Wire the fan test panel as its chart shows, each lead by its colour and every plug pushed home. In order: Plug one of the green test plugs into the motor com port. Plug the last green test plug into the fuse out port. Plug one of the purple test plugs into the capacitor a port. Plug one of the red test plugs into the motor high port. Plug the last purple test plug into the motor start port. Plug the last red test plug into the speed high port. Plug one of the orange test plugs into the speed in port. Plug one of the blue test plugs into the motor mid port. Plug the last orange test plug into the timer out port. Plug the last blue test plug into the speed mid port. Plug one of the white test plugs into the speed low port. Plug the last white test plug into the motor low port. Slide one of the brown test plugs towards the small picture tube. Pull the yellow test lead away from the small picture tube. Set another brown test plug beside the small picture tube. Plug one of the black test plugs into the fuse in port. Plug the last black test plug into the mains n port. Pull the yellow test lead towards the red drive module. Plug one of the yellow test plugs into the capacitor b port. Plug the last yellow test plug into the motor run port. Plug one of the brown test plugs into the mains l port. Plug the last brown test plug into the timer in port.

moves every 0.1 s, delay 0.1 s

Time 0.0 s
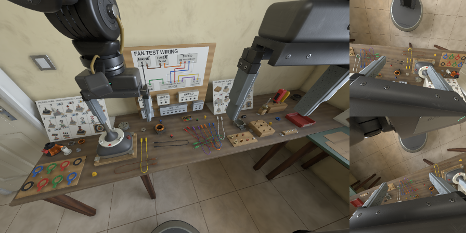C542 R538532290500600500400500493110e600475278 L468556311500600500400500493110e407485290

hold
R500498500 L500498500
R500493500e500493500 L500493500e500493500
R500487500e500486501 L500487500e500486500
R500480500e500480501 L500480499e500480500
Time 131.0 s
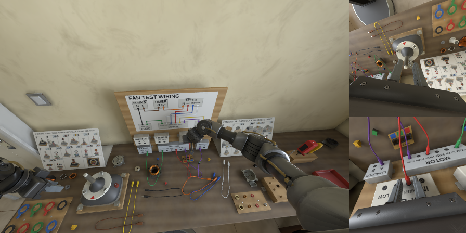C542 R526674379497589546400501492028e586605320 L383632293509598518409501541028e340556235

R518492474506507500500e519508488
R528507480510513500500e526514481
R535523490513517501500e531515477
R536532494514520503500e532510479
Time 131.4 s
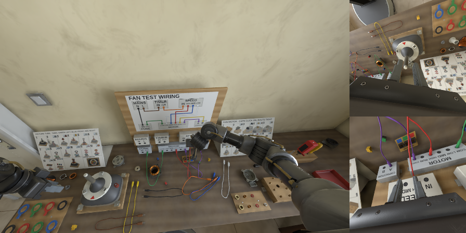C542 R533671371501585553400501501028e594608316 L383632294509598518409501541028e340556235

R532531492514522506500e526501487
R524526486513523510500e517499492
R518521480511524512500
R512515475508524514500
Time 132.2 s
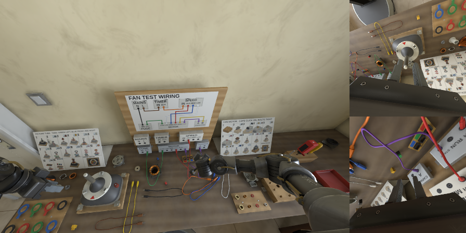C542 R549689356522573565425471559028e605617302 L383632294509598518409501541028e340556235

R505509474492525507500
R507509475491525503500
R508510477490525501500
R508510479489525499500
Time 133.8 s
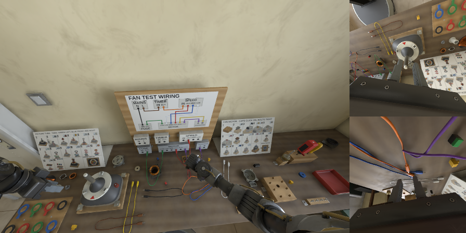C542 R557703330557582494510501599028e578643277 L383632294509598518409501541028e340556235

R502506501501501500490
R503512501
R504519502
R504522502500501500500
R503521501
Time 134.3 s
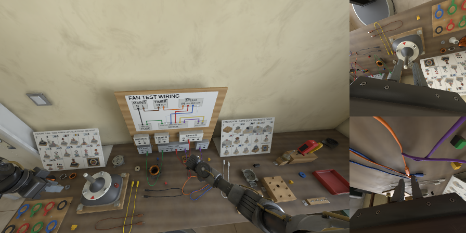C542 R558708330557582494511500599018e577643278 L383632294509598518409501541028e340556235

R501516501500501500500
R501510500
R500505500
R500502500
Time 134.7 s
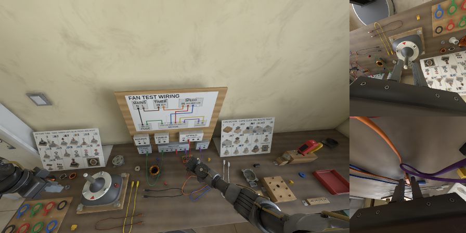C542 R559715331557582493512500599018e575642279 L383632293509598518409501541028e340556235

hold
hold
R500500500500500500482
hold
hold
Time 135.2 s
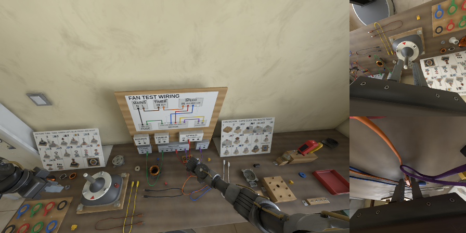C542 R559715331557582493512500599017e574642279 L383632294509598518409501541028e340556235

hold
hold
hold
R500493500502497502500
R499486500504494504500
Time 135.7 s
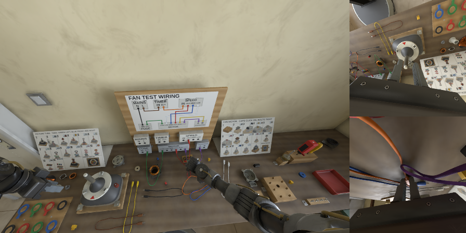C542 R559715331557582493512500599011e574642279 L383632294509598518409501541028e340556235

R496478497507488506500
R492472494509484508500
R485468494510479508500
R478467497511476506500
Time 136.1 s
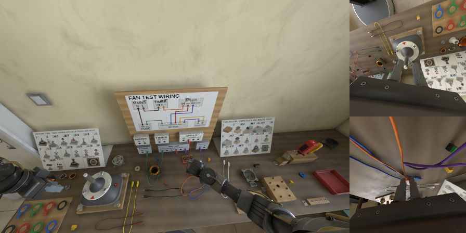C542 R557707330550586509498491600011e585643273 L383632293509598518409501541028e340556235

R473467503510474504500
R472466509509474502500e517486517
R473467514508473498500e510485524
R474468517508473496500
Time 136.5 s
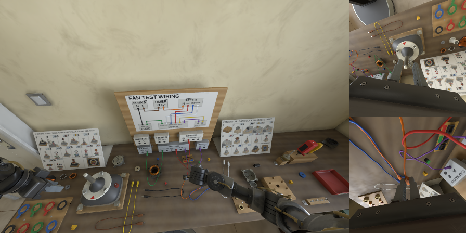C542 R546692331535585540460475588011e597638276 L383632293509598518409501541028e340556235

R474471521507473493500
R473473523505473492500
R471475525503473490500
R470478525502473489500
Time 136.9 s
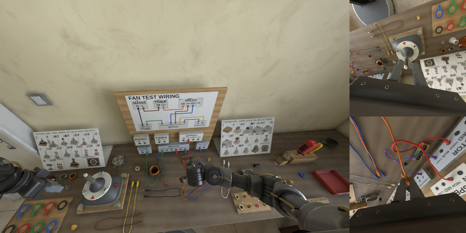C542 R535680340524577559427474564011e597631289 L383632293509598518409500541028e340556235

R468481525500474489500
R465483526498474490500
R464488527495474491500
R464491529493474492500
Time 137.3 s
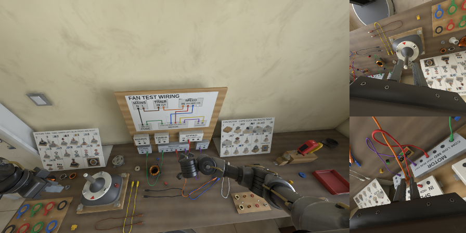C542 R522673350512576564406487533011e590629296 L383632294509598518409500541028e340556235

R470495532491474493500
R480499534491476494500
R498502533493482496500e484498507
R512504528496489498500e499493510
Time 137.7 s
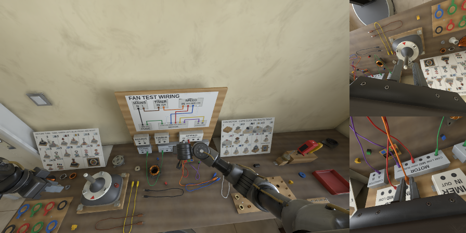C542 R511671364498583556400499499011e577633295 L383632294509598518409501541028e340556235

R518503521498495500500e508493508
R515503512499498500500
R509501506
R504500502
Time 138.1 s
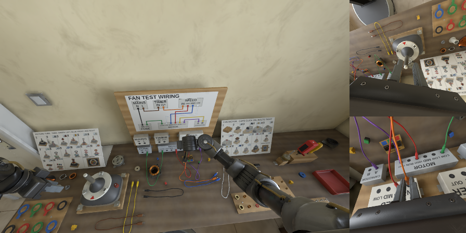C542 R516673371495584554400499492011e577631298 L383632293509598518409500541028e340556235

hold
hold
hold
hold
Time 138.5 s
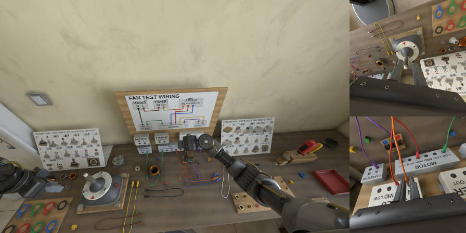C542 R517673371495584554400500492011e579630298 L383632294509598518409501541028e340556235

R501502501
R500505503
R500505506
R500504508
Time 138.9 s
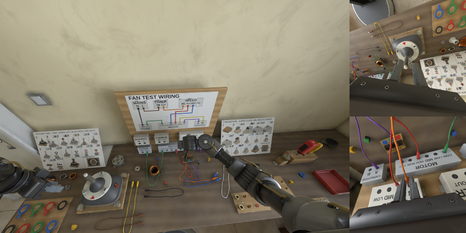C542 R517674372496584554400500492011e579630299 L383632294509598518409501541028e340556235

R500502509
R500501509
R499499510
R499500512
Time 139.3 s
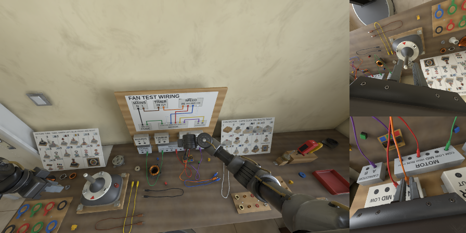C542 R517675376495584554400500492011e579628302 L383632294509598518409501541028e340556235

R499500518
R499500522
R499500521
R500500517
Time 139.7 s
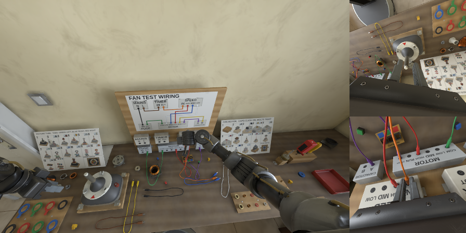C542 R516675381496585552400500491011e576626306 L383632294509598519409500541028e340556237

hold
hold
hold
hold
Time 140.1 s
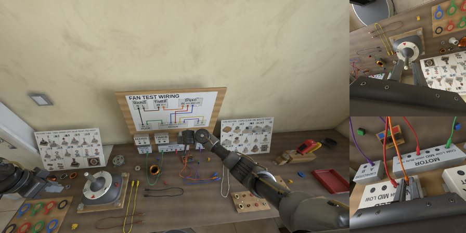C541 R516675381496586551400500491011e575626307 L383632294509598519409500541028e340556237

R500500509
R501500503
R501500500
R501500498502500500517
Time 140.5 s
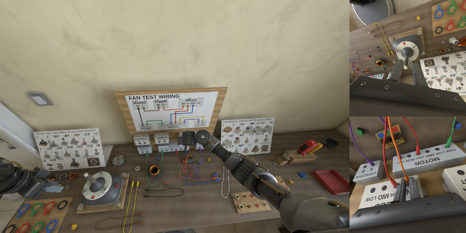C542 R517675379496585553400500492011e576627304 L383632294509598518409501541028e340556235

hold
hold
R500500499
hold
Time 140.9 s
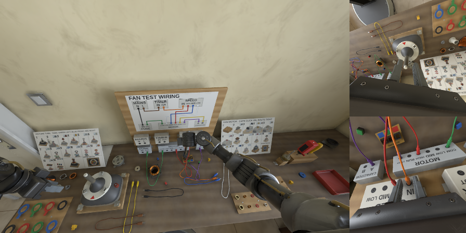C542 R517675379496584554400500492028e578627304 L383632294509598518409501541028e340556235

hold
hold
hold
R500493493
R502487486500500500472
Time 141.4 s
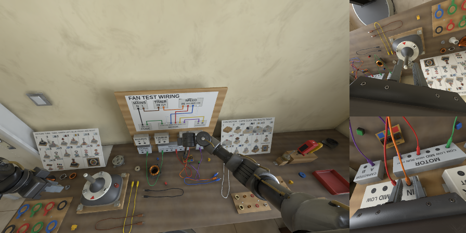C542 R517675378496584554400500492028e578627303 L383632294509598518409501541028e340556235

R509481478505503501500
R516478475510506503500
R520484479512507504500
R520494488511508505500
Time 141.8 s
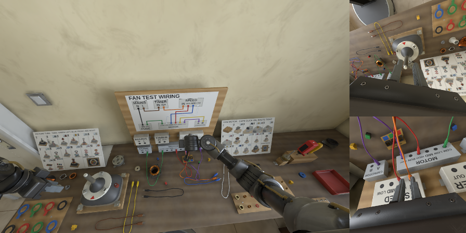C542 R520668371496580559400499495008e584631297 L383632293509598518409501541028e340556235

R520501495511508505500e547465519
R520504496511508505500e539458524
R528510490509512507500e530458524
R538517482506517509500e522463520
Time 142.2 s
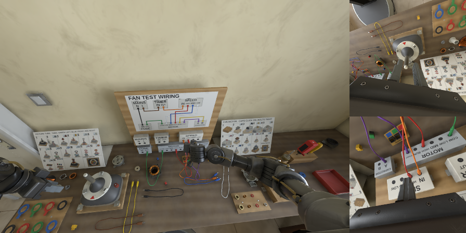C542 R528667367499570572400492506000e601618303 L383632293509598518409500541028e340556235

R541525475498521509500e517496493
R535528471490522507500
R530530468484522504500
R530530467483522501500
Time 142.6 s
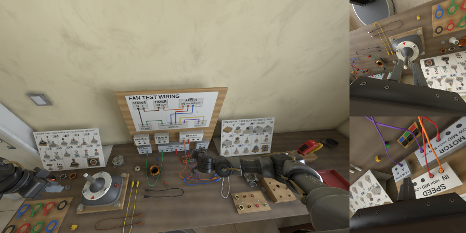C542 R542675358510571570407481532000e609616300 L383632293509598518409501541028e340556235

R531530468484522499500
R531529470486523497500
R533530474490524496500
R534529478494523495500
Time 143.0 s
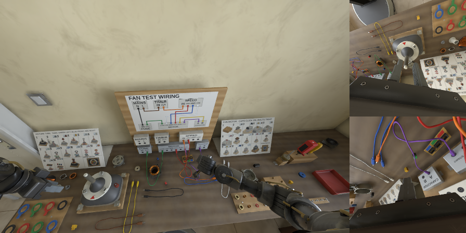C542 R555687346529584546423492563000e604634278 L383632294509598518409501541028e340556235

R533528482498520494500
R527524486500516495500
R518520492502511496500
R510516496501506498500
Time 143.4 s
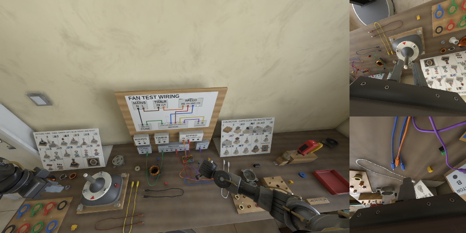C542 R568699338546583531443500582000e604635276 L383632293509598518409500541028e340556235

R504510499
R501505499
R500502500
hold
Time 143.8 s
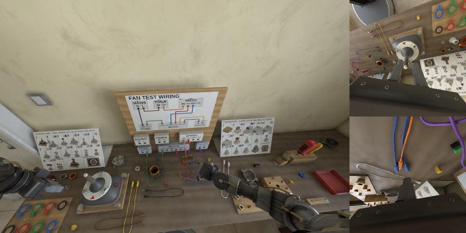C542 R571703336549582529448500585000e603635276 L383632293509598518409501541028e340556235

hold
R503505503
R506510505501500500500
R508518507501500499500
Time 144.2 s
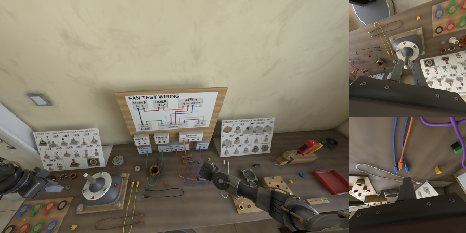C542 R571704337549582530448500585000e603636276 L383632294509598518409501541028e340556235

R507522507501499499517
R504517505
hold
R500500500
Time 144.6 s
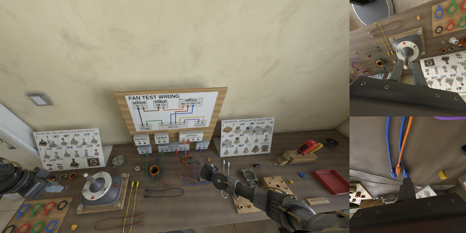C542 R574712339550581531447500585005e601636276 L383632293509598518409501541028e340556235

hold
hold
hold
hold
R500501500
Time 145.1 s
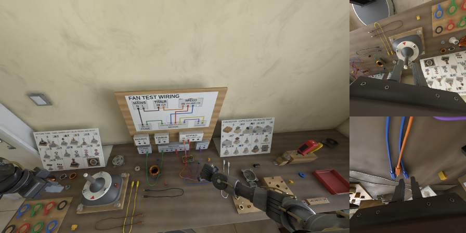C542 R574712339549581531447500585017e601636276 L383632294509598518409501541028e340556235

R498506499
R497511498
R497510498
R498505499
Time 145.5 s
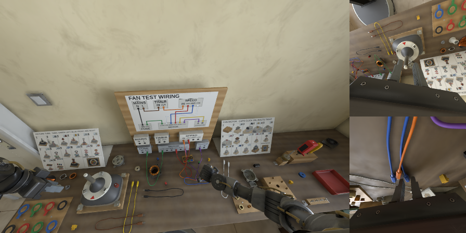C542 R573715339549581531447500585017e599637276 L383632294509598518409501541028e340556235

hold
R500501500
R500501500500500500483
hold
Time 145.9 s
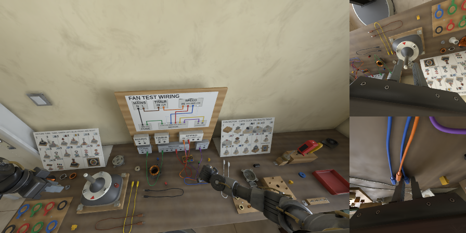C542 R573715339549581531447500585017e599637277 L383632294509598518409501541028e340556235

hold
hold
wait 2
R500492501499498500500
R498483505497495499500
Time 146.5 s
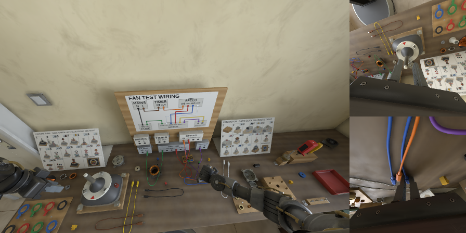C542 R573715339549581531447500585011e599637277 L383632294509598518409501541028e340556235

R493477517495489498500
R487475527493484497500
R483467527493480497500
R481456519494478497500
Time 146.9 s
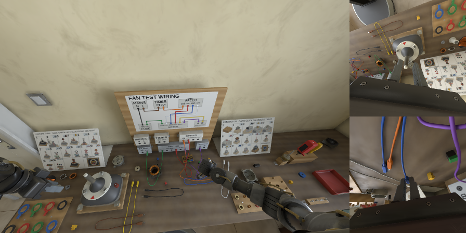C542 R569706346546582533433508574011e599636279 L383632294509598518409500541028e340556235

R481448507496478497500
R480446496497479498500
R476449486499480499500e506502491
R470455478501482501500e503503491
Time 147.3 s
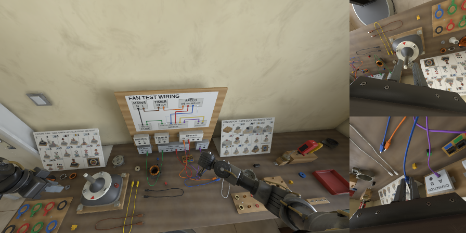C542 R561685348537583541414514549011e602634279 L383632294509598518409501541028e340556235

R461465470503485503500
R455476466504487505500
R449488465506489507500
R445497468506490509500
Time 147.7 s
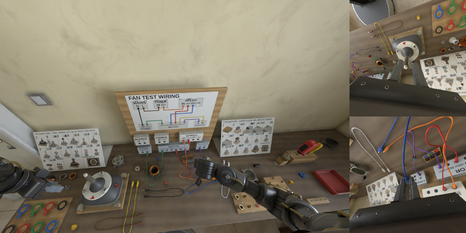C542 R544672337523582552405508530011e603635278 L383632294509598518409501541028e340556235

R440504475506490510500
R437508485505490509500
R436512499504489508500
R439516512502488506500
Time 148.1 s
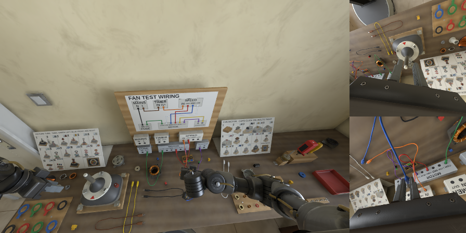C542 R520673328506578562402494517011e595632289 L383632294509598518409500541028e340556235

R449520527501487503500
R459524538500487500500
R469527548498488497500
R476530550497490496500
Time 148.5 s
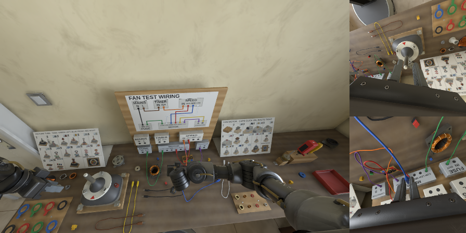C542 R501681340493577563400492499011e581626303 L383632294509598518409500541028e340556235

R483532550497494495500e467487518
R488533548497497495500e464488515
R495530540497499496500e469492509
R501525532e478494505
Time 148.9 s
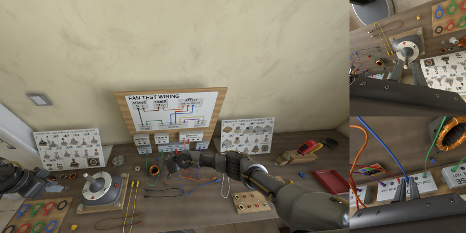C542 R494694360494581559400499491011e568621310 L383632293509598518409500541028e340556235

R505517523e487496503
R505511516500501500500e491498502
R504506509
R501503504
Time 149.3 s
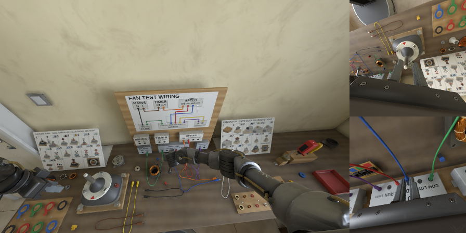C542 R495701369495581558400500492011e561619312 L383632293509598518409500541028e340555235

R500501501
hold
hold
hold
hold
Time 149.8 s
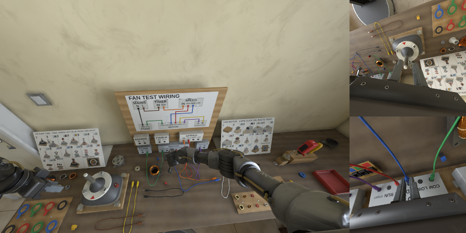C542 R495701370496581558400500492011e560619312 L383632294509598518409501541028e340556235

hold
R501503502
R501505503
R501505506
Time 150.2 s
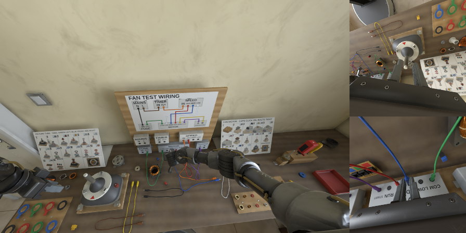C542 R495701370496581558400500492011e560619312 L383632294509598518409501541028e340556235

R500504508500499500500
R500502509
R499500509
R499499511
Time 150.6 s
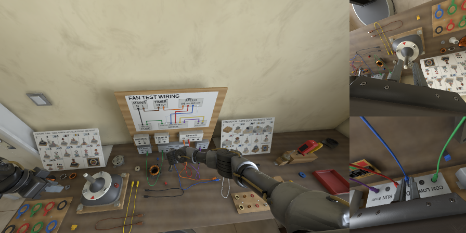C542 R495703373495581558400500491011e558619312 L383632293509598518409501541028e340556235

R499500513
R500500518
R500500521
R500500519
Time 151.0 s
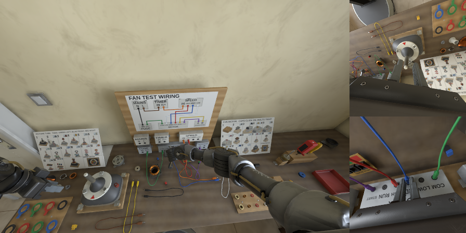C542 R495703378495582557400500491011e554618314 L383632294509598518409500541028e340556236

hold
R501500517503501501500
hold
hold
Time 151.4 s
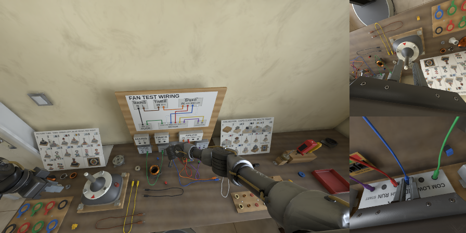C542 R494703379495583555400500491011e552617315 L383632294509598518409500541028e340556237

R501500509
R500500502
R500500499
R500500497502501500517
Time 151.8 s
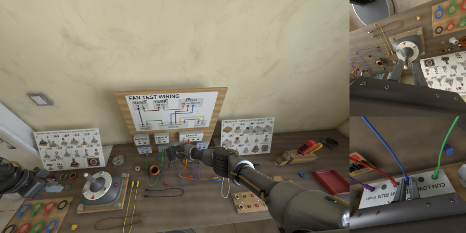C542 R495703377495582557400500491011e554618313 L383632294509598518409501541028e340556235

hold
hold
hold
hold
